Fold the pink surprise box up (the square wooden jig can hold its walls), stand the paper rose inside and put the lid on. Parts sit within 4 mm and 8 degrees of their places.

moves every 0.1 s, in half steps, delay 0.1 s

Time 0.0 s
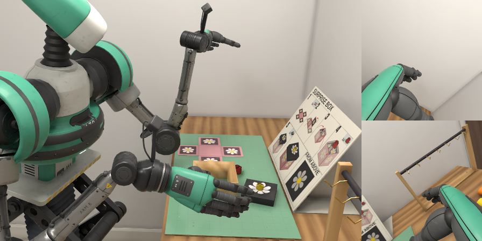C522 R525605423567540563569498428096t515488623i521606624m504606625r487607622l472604602e410641397 L539556579586526544544505411096t515512623i521394624m504394625r487393622l472396602e487629531

hold
Lm500502500
Li498500500m500519499r500511501l500502501
Li496500500m500544485r500542494l502524507
Li495500500m502555462r502563467l506554496
Lm502540457r503550448l507560468
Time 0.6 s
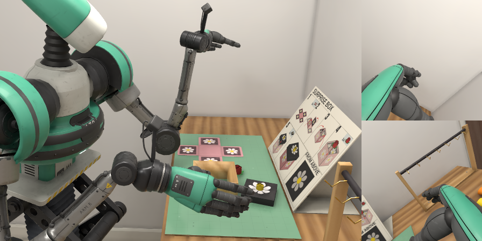C522 R525605423567540563569498428096t515488623i521606624m504606625r487607622l472604602e410641397 L539556579586526544544505411085t515512623i518395624m504429617r487424620l473412608e487629531

Li498500500m502517470l505537455
Ll501511465
Lm500501494l500500486
Li500501500m500500495r500499495l500499494
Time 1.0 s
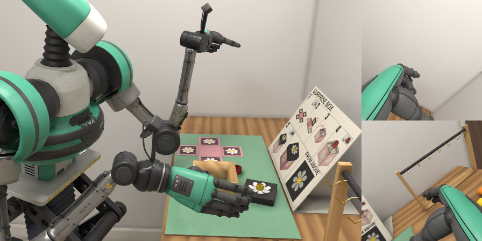C522 R525605423567540563569498428096t515488623i521606624m504606625r487607622l472604602e410641397 L539556579586526544544505411071t515512623i515395624m506457579r490461571l478462564e487629531

L503510506504504502500t500494501i500506501
L509528515507510507500t500489501i500509501
L516550526513514509500t500488501i500509501e440540525
L521566532519520514500t500494500i500507500e414548542
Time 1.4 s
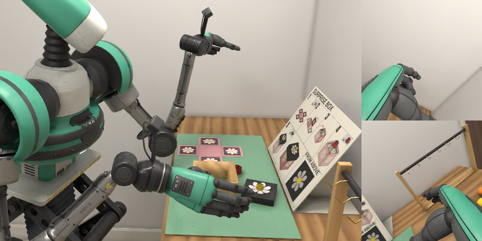C522 R525605423567540563569498428096t515488623i521606624m504606625r487607622l472604602e410641397 L541562581588527540538512408057t515502624i516404625m506457574r490460566l479461560e481634534

L523574536521524516500t500499500i500502500e399546555
L519576536521524516500t500491501i500510501m500500499r500500499l500500499e395538551
L513576531521524516500t500498500i500501500m500499500r499500500l501500500e394530539
L508574527523524516500m500500501r499500500e395520529
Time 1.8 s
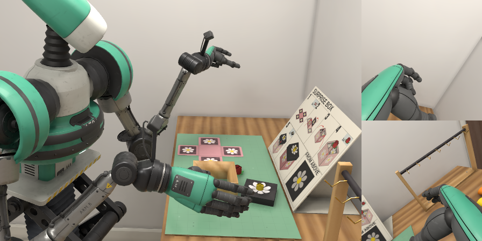C522 R525605423567540563569498428096t515488623i521606624m504606625r487607622l472604602e410641397 L546576587590531531522528407047t515496625i516411626m506457574r490460566l479461559e465640542

L502572522523524516500m500500501r500500501e395512527
L496572518521524516500e395502527
L489568515521524516500e390488542
L483564513523526516500e385474556
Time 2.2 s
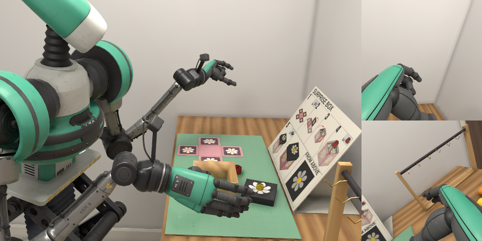C522 R525605423567540563569498428096t515488623i521606624m504606625r487607622l472604602e410641397 L546593591590539519499546411051t515498624i516408625m506456575r490460567l479461560e437642551

L479560506523526516500r500500499e391466548
L476558502521524516500e403462533
L470554497521524516500
L464554495523524516500
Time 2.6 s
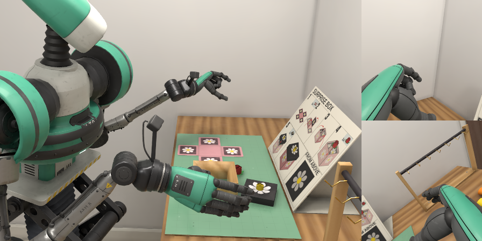C522 R525605423567540563569498428096t515488623i521606624m504606625r487607622l472604602e410641397 L541606592587548510477559422051t515498624i516408625m506456575r490460566l479461560e415634559

L459552490523526516500
L455552488521526516500
L451550484521524516500
L447550481521524516500
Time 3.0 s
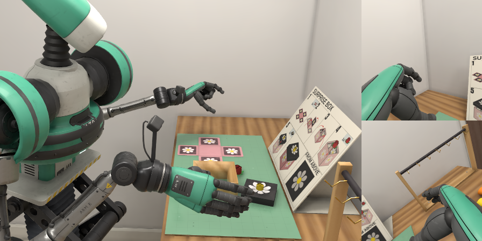C522 R525605423567540563569498428096t515488623i521606624m504606625r487607622l472604602e410641397 L533616589583555503459565436051t515498624i516408625m506456575r490460566l479461560e402625561

L446548479522526518500
L444548479522526518500
L444548477521526516500
L444550477521524516500
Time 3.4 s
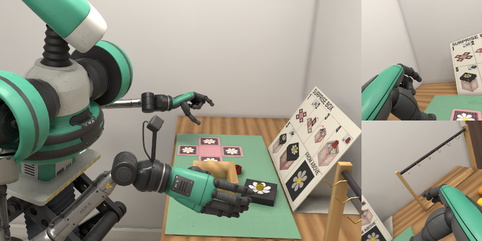C522 R525605423567540563569498428096t515488623i521606624m504606625r487607622l472604602e410641397 L521627584576565499441568457051t515498624i516408625m506456575r490460566l479461560e388611562

L444550477520524518500
L446548477520526518500
Re502500500 L452542480519524514500e477464488
Re502500500 L459536482515518511500e482490474
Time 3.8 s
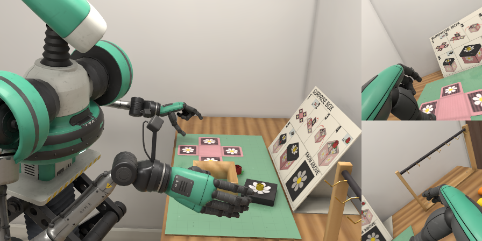C522 R525605423567540563569498428096t515488623i521606624m504606625r487607622l472604602e410641397 L509638579567574497427565479051t515498624i516408625m506456575r490460566l479461560e380598561

Re502500500 L465534485513516513500e486498473
L467532485513516511500e486496477
L467530487513516511500e490498477
L469526487511514509500e492500477
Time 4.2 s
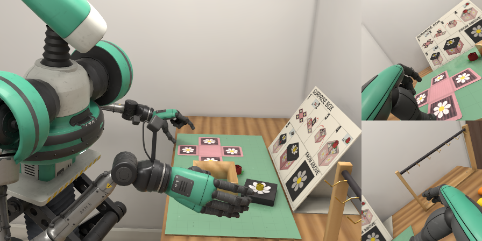C522 R525605423567540563569498428096t515488623i521606624m504606625r487607622l472604602e410641397 L501645576561579498421561495051t515498624i516408625m506456575r490460566l479461560e377597555

L479518492507510507500e495498488
L488510495e495496493
L496504498502502502500e500498500
hold
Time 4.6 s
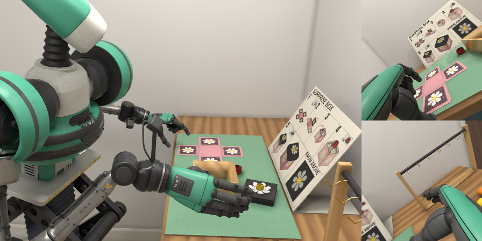C522 R525605423567540563569498428096t515488623i521606624m504606625r487607622l472604602e410641397 L497649574558582498418558502051t515498624i516408625m506456575r490460566l479461560e375597552

R500498500
hold
L500504500
L500518502e503504506
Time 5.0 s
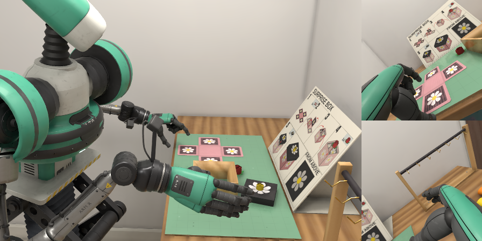C522 R525605423567540563569498428096t515488623i521606624m504606625r487607622l472604602e409640398 L497649574557582498418558503051t515498624i516408625m506456575r490460566l479461560e375597552

L500532502
L502540502500500502500
L502544502
L502546502
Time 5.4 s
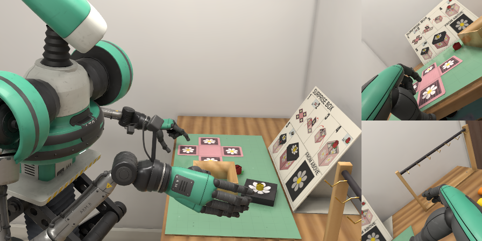C522 R525605423567540563569498428096t515488623i521606624m504606625r487607622l472604602e410641397 L498657575557582498418557503051t515498624i516408625m506456575r490460566l479461560e377601552

L500544502
L500538502e510520499
L496528500e505506507
L484514501e496494498
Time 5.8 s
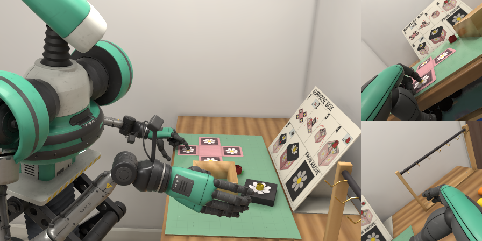C522 R525605423567540563569498428096t515488623i521606624m504606625r487607622l472604602e410641397 L498665575557582498418557503051t515498624i515407625m506456575r490460566l479461560e379606551

L470504501e487484487
L458500502i500505501e482474482
L452502502i500506501e480470482
L456502502i500507501e482472482
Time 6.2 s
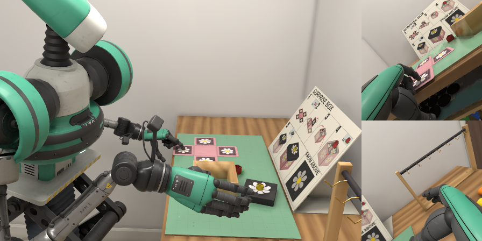C522 R525605423567540563569498428096t515488623i521606624m504606625r487607622l472604602e410641397 L490666576557582498418557503052t515498624i515405625m506456575r490460566l479461560e376601548

L464500503498502498500t500496500i500504501e489484485
L478500502495508486500t500490500i500503501e501504494
L490500503493512471500t500488500e510520505
L500496504491514465500t500489500i500501500e519530516
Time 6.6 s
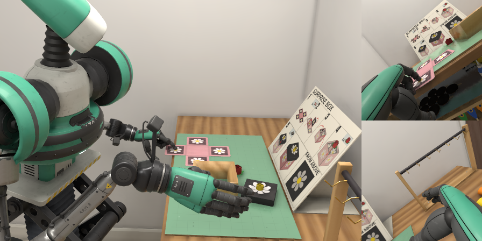C522 R525605423567540563569498428096t515488623i521606624m504606625r487607622l472604602e410641397 L485666575563578494423563504045t515492624i515407625m506456575r490460566l479461560e375600545

L502496504491516465500t500489500e524530528
L500498504491516465500t500491500e527528537
L500498504491516465500t500492500
L502498502491516465500t500492500
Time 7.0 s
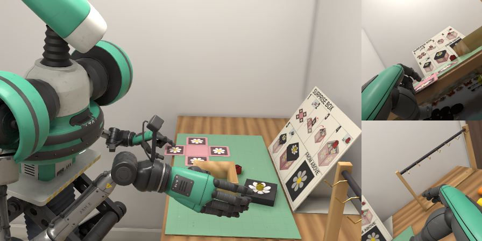C522 R525605423567540563569498428096t515488623i521606624m504606625r487607622l472604602e410641397 L486664576579558482442581507032t515479624i515407625m506456575r490460566l479461560e379606550

L502498502491516465500t500492500
L502498502491516465500t500492500
L502498502491516465500t500501499i500504500
L502500500489516465500t500502500i500501500
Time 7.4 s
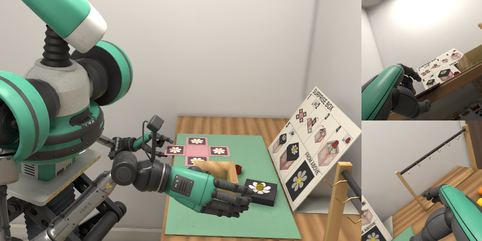C522 R525605423567540563569498428096t515488623i521606624m504606625r487607622l472604602e410641397 L486663576589534469466594507023t515470624i515407625m506456575r490460566l479461560e387615554

L504500500489516465500t500498500i500506500e557536533
L506498503491516465500t500499500i500510500e562528546
L504498502493514469500t500498500i500512500
L502500500496508482500t500498500i500512500
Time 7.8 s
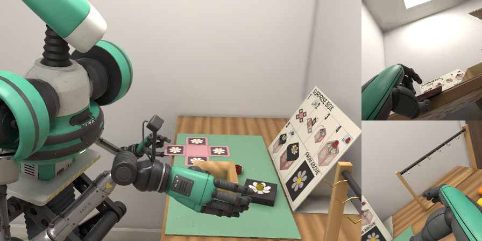C522 R525605423567540563569498428096t515488623i521606624m504606625r487607622l472604602e410641397 L487661577590506457495600502018t515470624i515419625m506456575r490460566l479461560e402625562

L502500498i500512500
Li500512500
Lt500498500i500505500
Lt500498500i500505500
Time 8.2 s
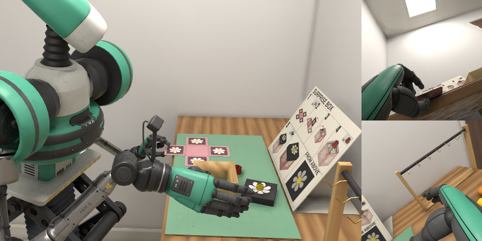C522 R525605423567540563569498428096t515488623i521606624m504606625r487607622l472604602e410641397 L487661576589503455498600501010t515468624i515431625m506457575r490460566l479461560e403626562

Lt500497500i500505500
Lt500496500
Li500505500
Lt499496500i500505500
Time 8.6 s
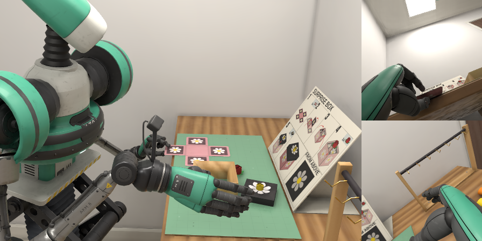C522 R525605423567540563569498428096t515488623i521606624m504606625r487607622l472604602e410641397 L487661576589503455497600501003t516465624i515436626m506457575r490460566l479461560e403626562

Lt499496500i500506500
Lt500496500i501506500
Lt500496500i501506500
Lt500496500i501506500
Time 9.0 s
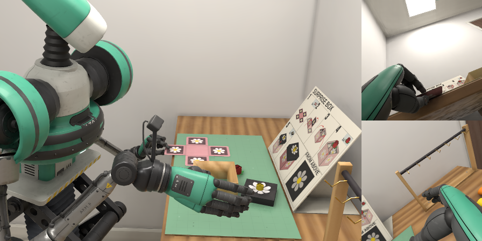C522 R525605423567540563569498428096t515488623i521606624m504606625r487607622l472604602e410641397 L487661576589503455497600501000t515460624i516443626m506457575r490460566l479461560e403626562

Li501506500
Lt501495498i501505498m500500499
Lt501491496i501508496m500500497r500500497l500500498
Lt501486495i501509496l500500497
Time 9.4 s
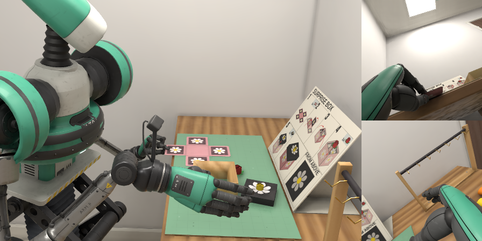C522 R525605423567540563569498428096t515488623i521606624m504606625r487607622l472604602e410641397 L487661576589503455497600501000t515459625i517447626m506456573r490460565l479461559e403626562

Lt501487495m500500497r500500497
L500492498t501487496i502511496m500500497r500500497l501500497
L501468492494500497500i502512495m500500497r500500497
L503440484488500495500m500500497r500500497l501499498e463466509
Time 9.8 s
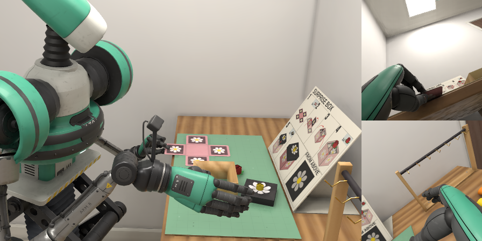C522 R525605423567540563569498428096t515488623i521606624m504606625r487607622l472604602e410641397 L487659576590502455498600500000t515457624i516446626m506456569r490460561l479461555e401625561

L506416472485502493500t502489496m500500497r500500497l500500498e453454508
L508410459483502492500e451460492
L512420437487500493500m500500497r500499498l500500498
L516440415490500495500
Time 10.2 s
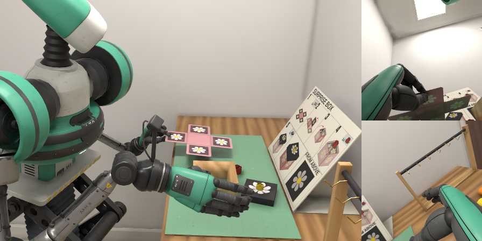C522 R525605423567540563569498428096t515488623i521606624m504606625r487607622l472604602e410641397 L489641566589493455502599489000t515457624i516446625m506456566r490460558l479461553e391617560

L519466399m500500497r500499498l500499499e475492468
L520486391498500498500e489492491
L520496389e502490518
L520502389i502512496m500499499r499499499l500499499e513494531
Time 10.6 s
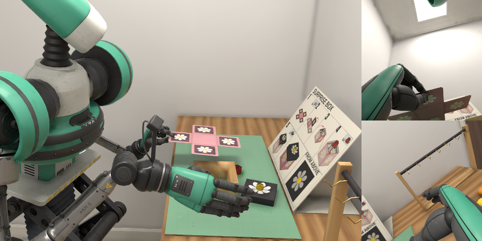C522 R525605423567540563569498428096t515488623i521606624m504606625r487607622l472604602e410641397 L492636547589491455503599487000t515457624i516446625m506456564r490459557l479460552e388615557

L520502389e523502534
L520502391e526512524
L517502399i502513495r500498499l500499500e522524502
L516502411e517528487
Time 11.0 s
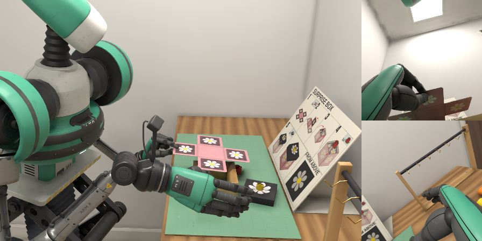C522 R525605423567540563569498428096t515488623i521606624m504606625r487607622l472604602e410641397 L496637524589491455503599486000t515457624i516446626m506455563r490458556l478459551e392616562

L512502437e515520491
L507500463e512512499
L501502484
hold
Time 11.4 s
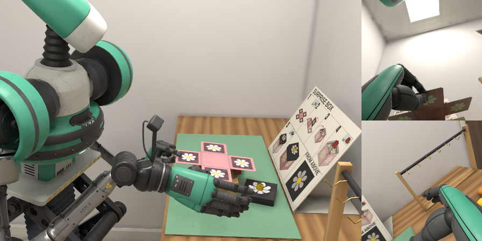C522 R525605423567540563569498428096t515488623i521606624m504606625r487607622l472604602e410641397 L498637512589491455503599487000t515457624i516446626m506455563r490457555l478458551e395620560

L500500500
hold
L500504500
L500520500500500498500
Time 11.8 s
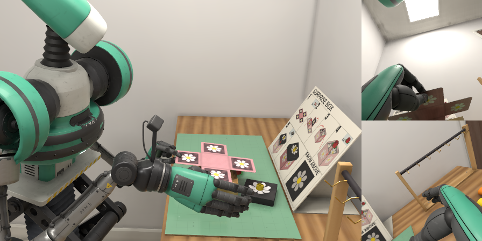C522 R525605423567540563569498428096t515488623i521606624m504606625r487607622l472604602e410641397 L498637512589491455503599487000t515457624i516446626m506455563r490457555l478458551e395620560

L500536498499500494500
L500542498499500494500
L500538498499502494500
L500530498
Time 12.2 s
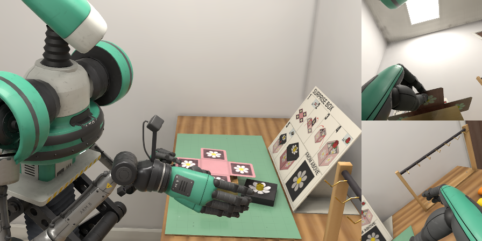C522 R525605423567540563569498428096t515488623i521606624m504606625r487607622l472604602e410641397 L498644512589488455507599486000t515457624i516446626m506455563r490457555l478458551e398624558

L500518500500500498500t501493497i501508497
L500508500t500498499i500502499
Lt500501500i500499500
Lt500501500i500499500
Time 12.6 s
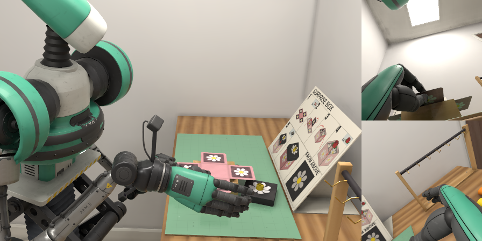C522 R525605423567540563569498428096t515488623i521606624m504606625r487607622l472604602e410641397 L498648512588486455509599486000t514458624i516444626m506455563r490457555l478458551e401627557

Lt500502500i500498500
Lt500502500i499498500
Lt500508500i499493499m500500502r500501502l500501501
Lt500509500m500500504r500504504l501502505
Li499495500m500501504r500501505l500501503
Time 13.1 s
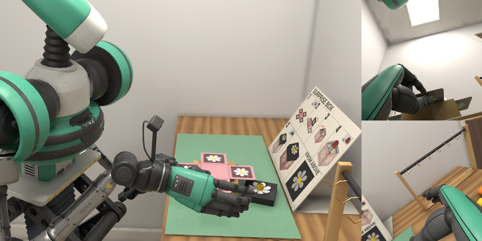C522 R525605423567540563569498428096t515488623i521606624m504606625r487607622l472604602e410641397 L498647512588486455508599486003t514465624i516439625m506455565r490458558l478459553e401627557

Lt501504500m500501507r500501503l501502504
Lm500500504r500499504l501502503
Lm500499504r500500504l501501503
Lm500500502
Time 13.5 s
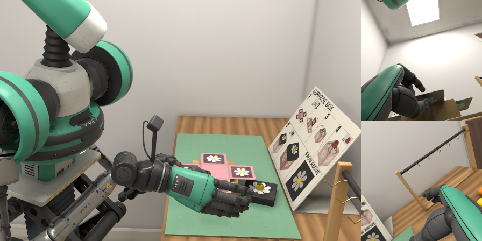C522 R525605423567540563569498428096t515488623i521606624m504606625r487607622l472604602e410641397 L498647512588486455508599486008t515469624i515437626m506456571r490459563l479461557e401627557

Lm500500502r500500502l500500502
Lm500500502r500500502
L496498500502500500500m500500502
L488496501507502507500r500501501
L480494502515504515500
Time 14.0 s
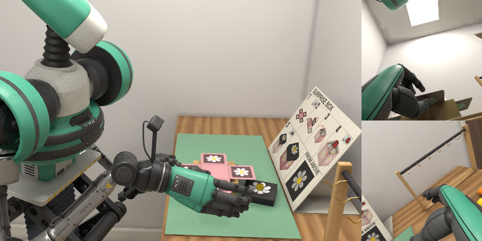C522 R525605423567540563569498428096t515488623i521606624m504606625r487607622l472604602e410641397 L498647512588487455508599487007t515469624i515437626m506456574r490459566l478461559e400627557

L470492503522504522500
L468490503526506524500
L474486504524510524500
L484482505522516522500
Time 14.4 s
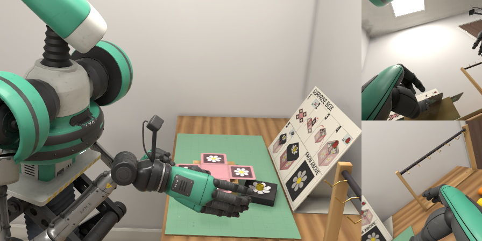C522 R525605423567540563569498428096t515488623i521606624m504606625r487607622l472604602e410641397 L492646512586509451491600503007t515469624i515437626m506456574r490460566l478461559e393616564

L496478504518524520500
L504474504515530515500
L508472505515532515500
L510472505515534515500e537450558
